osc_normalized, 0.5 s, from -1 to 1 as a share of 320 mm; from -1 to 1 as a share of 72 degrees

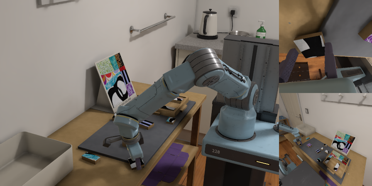R 380 -320 39, -32 0 -95, -71 -66 24, 57. Camera 1424 166 757, -85 -38 -37, -42 91 3

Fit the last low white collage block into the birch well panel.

[-0.001, 0.000, -0.009, 0.000, 0.000, 0.000, -0.26]
